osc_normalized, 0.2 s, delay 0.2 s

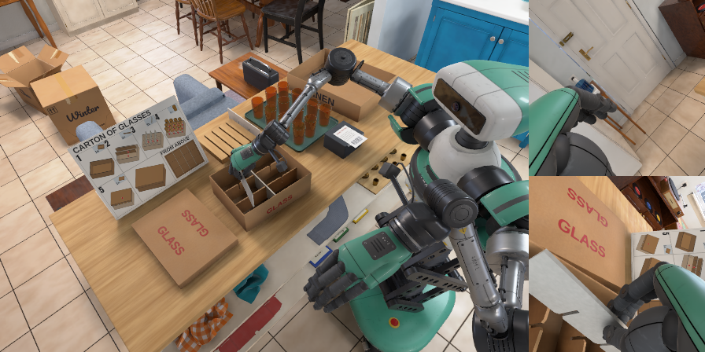R 631 -249 155, 10 -29 -95, 99 15 6, 0, tips 15 40 124, 23 53 126, 6 54 125, -10 43 56, -22 42 51. L 526 308 455, 27 4 -96, -95 -17 -27, 96, tips 15 12 123, 21 -106 124, 4 -106 125, -13 -107 122, -28 -104 102. Base. Camera 679 534 1029, -10 -65 -75, -97 22 -5

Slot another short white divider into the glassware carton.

[-0.001, -0.001, -0.032, -0.005, -0.012, 0.198, 1.00, 0.000, 0.000, 0.000, 0.000, 0.000, 0.000, 0.000, 0.000, 0.000, 0.000, 0.000, 0.000, 0.000, 0.000, 0.000, 0.000, 0.000, 0.000, 0.000, 0.000, 0.000, -1.00, 0.000, 0.000, 0.000, 0.000, 0.000, 0.000, 0.000, 0.000, 0.000, 0.000, 0.000, 0.000, 0.000, 0.000, 0.000, 0.000, 0.000, 0.000]
